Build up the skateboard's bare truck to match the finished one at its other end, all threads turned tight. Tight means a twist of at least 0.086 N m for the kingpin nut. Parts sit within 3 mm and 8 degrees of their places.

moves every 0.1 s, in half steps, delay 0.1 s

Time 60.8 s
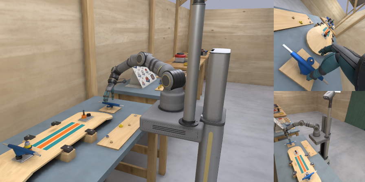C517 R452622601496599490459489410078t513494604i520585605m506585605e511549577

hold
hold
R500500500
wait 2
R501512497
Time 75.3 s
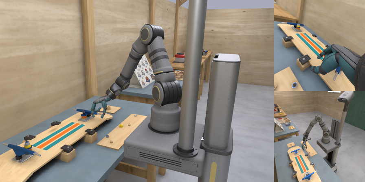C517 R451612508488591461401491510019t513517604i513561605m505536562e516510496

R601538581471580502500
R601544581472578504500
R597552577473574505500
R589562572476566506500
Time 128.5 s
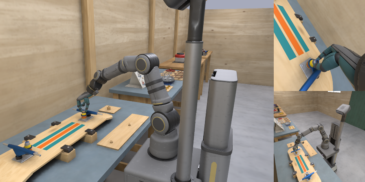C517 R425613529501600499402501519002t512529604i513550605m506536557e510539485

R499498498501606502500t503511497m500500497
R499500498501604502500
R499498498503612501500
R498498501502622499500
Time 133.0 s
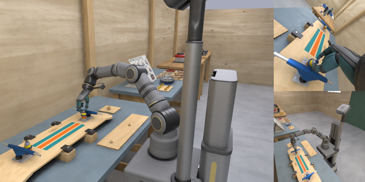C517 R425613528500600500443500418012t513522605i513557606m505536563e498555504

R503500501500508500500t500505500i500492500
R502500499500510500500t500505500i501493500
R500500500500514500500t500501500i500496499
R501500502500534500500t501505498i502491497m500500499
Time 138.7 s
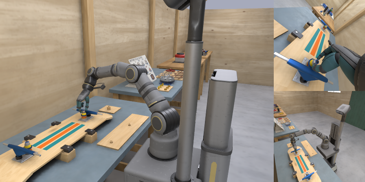C517 R425613528500600500443500418012t513522604i513557605m506536562e498555504

R500498500500508500500t500504500i500494500
R500498500500510500500t500504500i500494500
R501500502500514500500t500504500i501494500
R501500502500532500500t501502499i501496498
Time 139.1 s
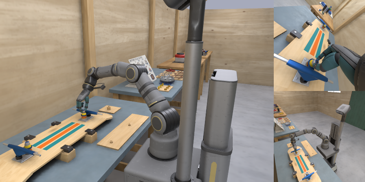C517 R425613528500600500440500420005t513526605i513551606m506536562e498554503

R501500502500556500500t501507498i501492497m500500498
R501500502500588500500t502511496i502488495m500500497
R501498502500614500500t502512496
R503500501500630500500i502487495m500500497
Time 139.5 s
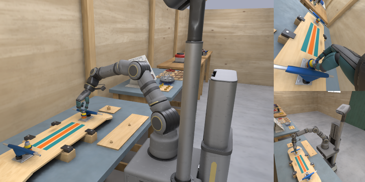C517 R425613529500600500421500438003t513527604i513550605m506536561e502549499

R503498501500636500500i502488496m500500497
R503500501501628502500
R503498501501620502500m500500497
R502500499501610502500
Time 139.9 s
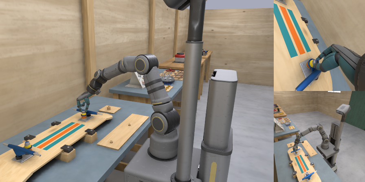C517 R425613529501600499400501507002t512528604i514550606m506537557e509540486

R501500497500606500500
R499500498500604500500m500500498
R499500498502612499500
R500500500502622499500
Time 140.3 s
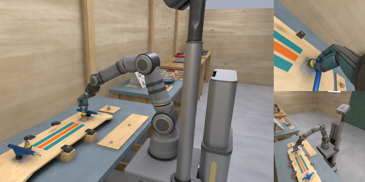C517 R425613528500600498422501562002t512529604i514551606m506537555e509538476

R500498500504634498500t503510497m500501499
R500498500505638497500
R500498500505642497500
R499498498505640497500
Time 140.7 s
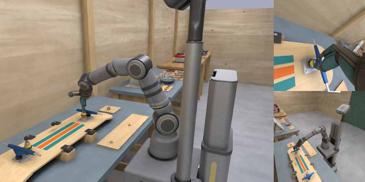C517 R425613529499600498481502598003t512528604i514550606m506537553e500541470

R499500498504630498500
R499500498501612497500
R499500498501580497500
R499500498499546498500
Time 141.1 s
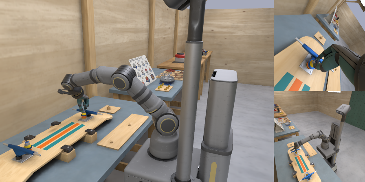C517 R425613528499600500551500586003t512528604i514550606m506538553e484553469

Rt504512496m500500499
hold
hold
R498500501499496498500t503510497i501489496
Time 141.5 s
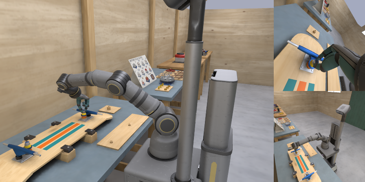C517 R425613528499600500567500574003t512528604i514550606m506538553e479558471

R498500501500488500500t501505499i500495498
R498500501500470500500t500499500i501500500
R500498500500446500500t500499500i501501500
R500498500500414500500t500498500i500501500
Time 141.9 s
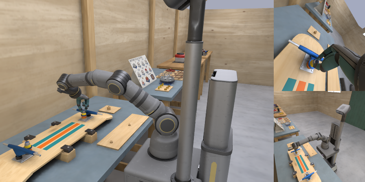C517 R425613528499600500563500578004t512527604i513551606m506538552e480557470

R501500502500386500500t500498500i500502500
R501500502500368500500t500496500i500503500
R501500502500360500500t500495500i499506499m500499504
R500500500500360500500t500495500i499504499m500499505
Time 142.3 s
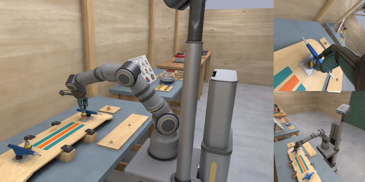C517 R425613529500600500513501599008t512524604i514553606m506538552e492546468

R500500500500364500500t500498500m500500505
R500498500501374502500m500500505
R499496503501384502500m500500505
R500496504501392502500
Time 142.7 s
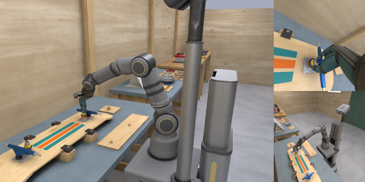C517 R425614528501600499441502581014t512521604i513557605m506537558e506538473

R498498505501394502500
R497496504499394503500
R496496505497386504500
R495496503496374502500
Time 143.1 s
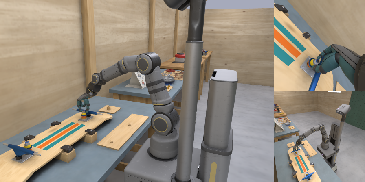C517 R426614528502600501406502533014t512521604i513558605m506537562e511538481

R495498503496364502500
R496498500496358502500
R498498501496366502500
R501500502496382502500
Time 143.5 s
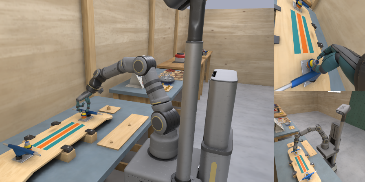C517 R425613528501600501407502463014t512521604i513558605m506537562e506544494

R501500502498412501500
R501500502498448501500
hold
hold
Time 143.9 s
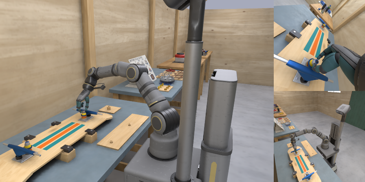C517 R425613529500600500441500419014t512521604i513558605m506537562e498555504

hold
R500500500
Rt501502500i500499500
R500500500500504500500t501505500i500497500
R500500500500506500500
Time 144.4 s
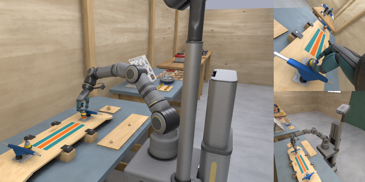C517 R425613529500600500444500417012t513522604i513557605m506537562e498556504

R501498502500508500500t500504500i500497500
R501500502500508500500t500503500i500497500
R501500502500510500500t500503500i500497500
R500500500500514500500t500503500i500497500
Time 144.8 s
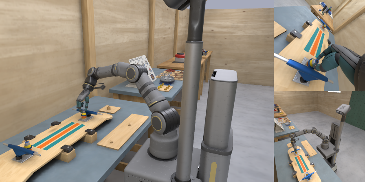C517 R425613529500600500440500420006t513526604i513554605m506537562e498555504

R500498500500532500500t500504500i500497500
R500498500500556500500t500499500i500499500
R500498500500588500500t500504499i500497499
R502500499500614500500t501509497i501492497m500500498
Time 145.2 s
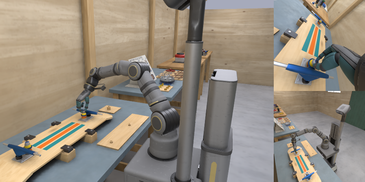C517 R425613529500600500425500433005t513527605i513552605m506537562e501551502

R502500499500630500500t502513496i502490497m500500497
R503500501500636500500t502511496i501492497
R503498501501628502500t503512496i502491497m500500497
R502498499501620502500i501491497
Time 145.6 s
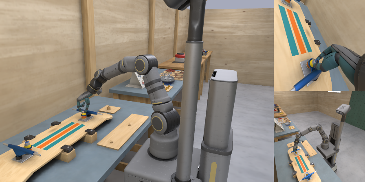C517 R425613529501600499400501498003t512529604i513551605m506537559e508541489

R502498499501610502500t503510497m500500497
R499500498501606502500i501490497
R499498498500604500500
R497498499502612499500m500500498
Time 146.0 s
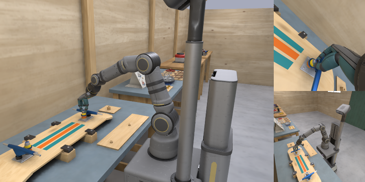C517 R426613529500600499418501557002t513529604i513552605m506537556e510538478

R497498499502622499500
R498498501504634500500e422532449
R498498501506640499500i502489496m500501498
R498498501505642497500
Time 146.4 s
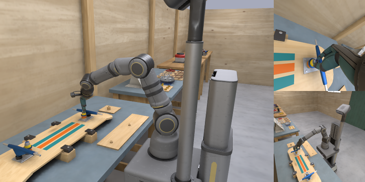C517 R426613528499600497471502596002t513529604i513552605m506537554e503540471

R497498499504640498500
R497498499504628498500
R497498499501612497500
R499500498501580497500
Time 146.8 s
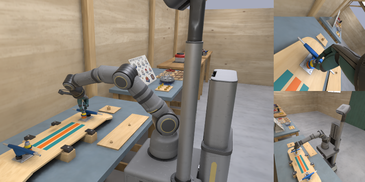C517 R425613528499600500545501589003t512528604i514551604m506538553e487550467

R500500500501546497500
hold
hold
hold
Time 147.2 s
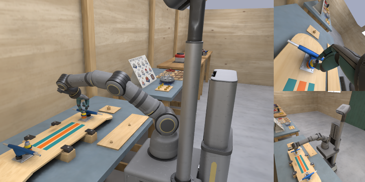C517 R425613528500600500567500574003t512528604i514551604m506538553e479558470

R500498500500496500500i501492498
R498498501500488500500t501505499i500496499
R498498501500470500500t500499500i500500499
R499498503500448500500i500501500
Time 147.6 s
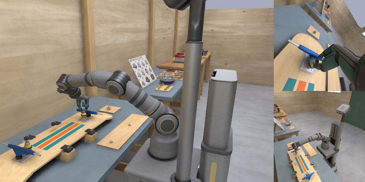C517 R425613528500600500565500576004t512528604i513552605m506538553e479558470

R501498502500416500500t500498500i500501500
R501498502500388500500t500498500i500502500
R503500501500368500500t500497500i500502500
R502500499500360500500i500501500
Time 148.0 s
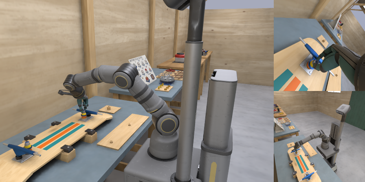C517 R425613529500600500524500597008t512525604i513553605m506538553e487550467

R500500500500358500500
R500500500500358500500t500498500i500501500m500499502
R500500500500370500500i500502500m500499506
R499498503501382502500
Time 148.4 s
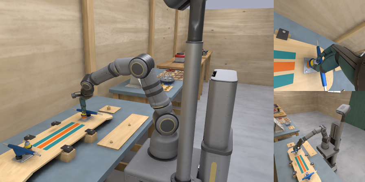C517 R425614528501600499447501585010t512523604i513555605m506537554e504540471

R498496505501392502500m500500505
R498496505499394503500
R497496506499394503500
R495496503497384504500m499500501
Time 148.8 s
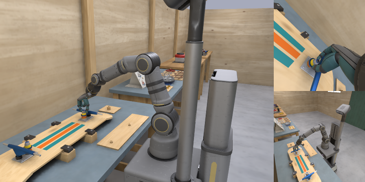C517 R426614528502600500408501539011t512522604i513556605m506537560e510538478

R495498503497374504500t501499500i500501501m499500502
R496496500496364502500
R496498502496358502500
R498498501496366502500m500500501
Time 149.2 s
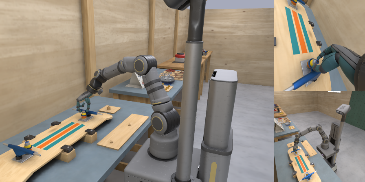C517 R425613528501600501404501471013t513522604i513558606m505537561e508542490

R501500502496382502500
R501500502498416501500
R501500502500452500500
hold
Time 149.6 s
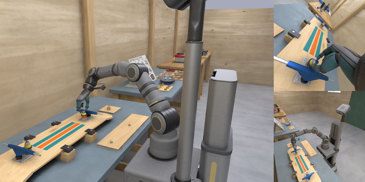C517 R425613529500600500439500420013t513521604i513557606m505537562e499553503

hold
hold
R500500500500498500500i500499500
R500500500500484500500t500505500i500494500
R502500499498468501500
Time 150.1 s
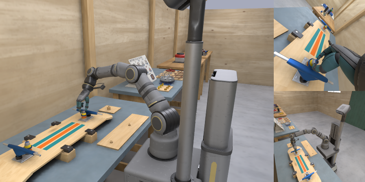C517 R425613529500600500444500417013t513521604i513557606m505537562e498556504

Ri500494500
R500500500t499504500i500493500
R500500500500502500500t499504500i500493500
R501500502500512500500t500501500i500497499
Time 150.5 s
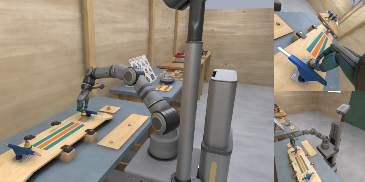C517 R425613528500600500455499410005t513526604i513551606m505537562e495559506

R501500502500534500500t500504498i501493497
R501500502499558498500t501509497i502489496m500500498
R501498502500592500500t501512496i502486495m500500497
R501498502500620500500
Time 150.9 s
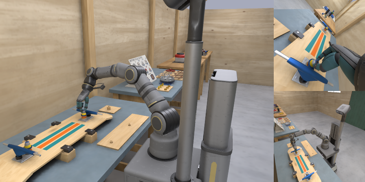C517 R425613528500600500443500418004t512527604i513550606m505537562e498555504

R504498503500638500500t502512496m500500497
R504500503500644500500
R504500503500638500500m500500497
R504500503502630499500
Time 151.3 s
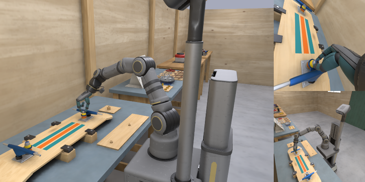C517 R425613528500600499403500474003t512527604i513549606m505537558e507543492

R503500501502620499500
R503500501501612502500m500500498
R502500499501606502500
R502500499501608502500
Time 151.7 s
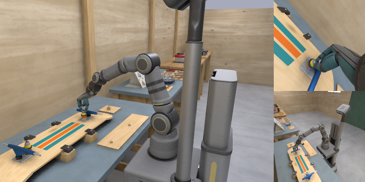C517 R425613529501600499410501543003t512528604i513550606m505537556e510538480

R502500499502616499500t503510497m500500498e453512444
R502500499504626498500
R502500499504636498500
R500500500505644497500
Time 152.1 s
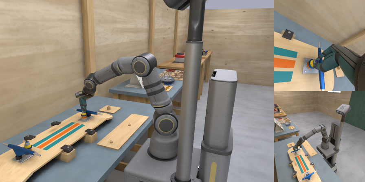C517 R425613528499600498452501588003t513528604i513550606m505537554e505539471

R500500500503648496500
R499500498503644496500
R500500496501626497500
R500500496501596497500
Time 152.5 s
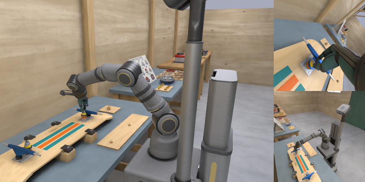C517 R425613529499600500530501595003t513527604i513549606m505537553e488549467

R500500496499558498500
R499500498499528498500
R499500498
hold
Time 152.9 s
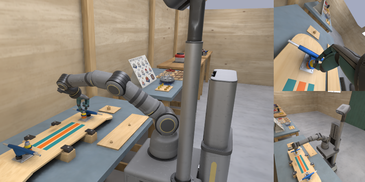C517 R426613528500600500567500574003t513527604i513549606m505537553e479559470

hold
R499500498500494500500t501510497i502489496m500501499
R499500498500486500500t501504499i501495499
R499500498500468500500t500499500i500501500m500499500
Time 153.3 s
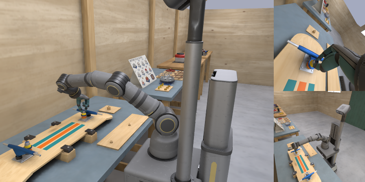C517 R425613528500600501567500574004t513527604i513549606m505538553e478559470

R499500498500446500500m500499501
R500500500500414500500t500498500i500501500
R501500502500386500500t500497500i500501500
R501500502499368498500t500495500i500504499
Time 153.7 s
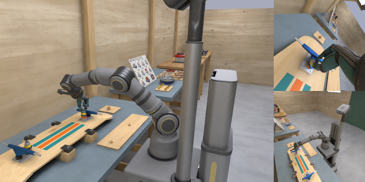C517 R425613528500600501541500591006t513525604i513552606m505537554e484553467

R500500500499360498500t500494500i500507499m500500504
R499500498500360500500t500496500i500507499
R499500498498362501500t500499500i500503500m500500503
R500498500499372503500t500501500m500500505
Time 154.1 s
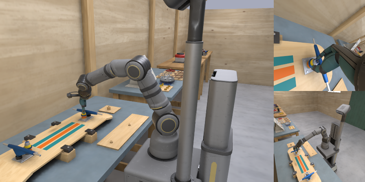C517 R425614528501600499466501594015t513520604i513558605m505537557e500541468

R500496504501384502500m500500505
R499496507501392502500
R499496507501394502500
R497496506499394503500
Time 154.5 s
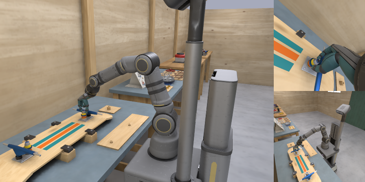C517 R426614528502600500415502553014t513521604i513558605m505537562e509538476

R495496503497386504500
R494496501497374504500
R494496501497364504500
R496498502497358504500
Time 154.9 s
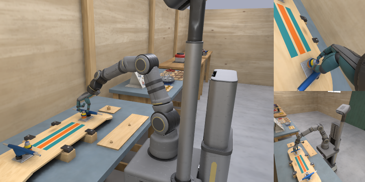C517 R425613528501600501400502492014t513521604i513558605m505537562e509540486

R499498503496366502500
R501500502498382501500
R502500504498412501500
R501500502498448501500
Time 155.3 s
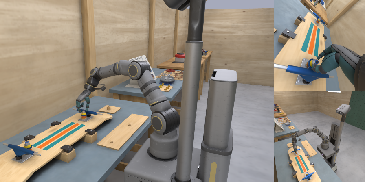C517 R425613528500600500431500428014t513521604i513558605m505537562e501550500

hold
R502500499
hold
hold
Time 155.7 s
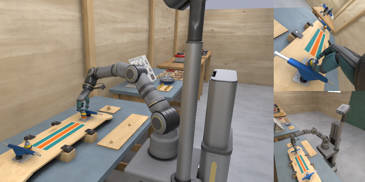C517 R425613529500600500443500418014t513521604i513558605m505537562e498555504

R500500500502508499500t500502500i500497500
R498500501501514497500t500504500i500495500
R498500501502516499500
R498498501500514500500t499504500i500495500
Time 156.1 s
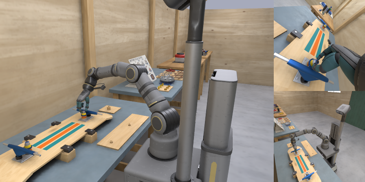C517 R425613528500600500440500420010t513523604i513555605m505537562e498555503

R500498500500512500500t499503500i500495500
R501498502500516500500t499503500i500495500
R501500502500534500500t500504500i500497500
R501500502500558500500t500501500i500497499
